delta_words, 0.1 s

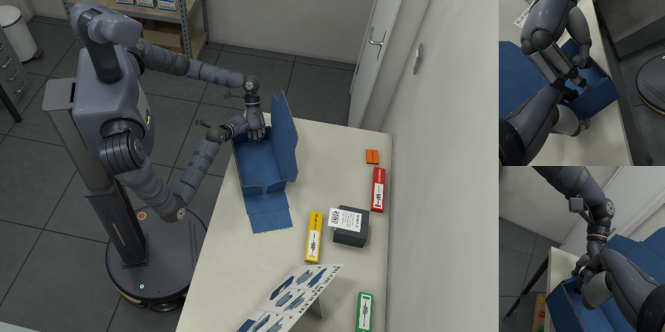R -26 1345 1153, 21 92 31, 54 -38 75, 0, tips 21 44 80, 17 49 125, 6 43 74, -10 40 66, -22 39 60. L 21 1405 1171, 1 100 -3, -13 3 99, 20, tips 15 -29 125, 22 -64 125, 5 -64 125, -13 -65 121, -28 -67 109. Base. Camera 1437, 1 81 59, 100 -1 0

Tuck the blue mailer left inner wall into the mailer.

R down 2 near 3 tipnear 3 cw 2 tipleft 2t500500500i501497499m500500500r500500501l500500500 L right 2 down 2 away 1 tipaway 0 close 1t500500500i500500500m500500500r500500500l500500500
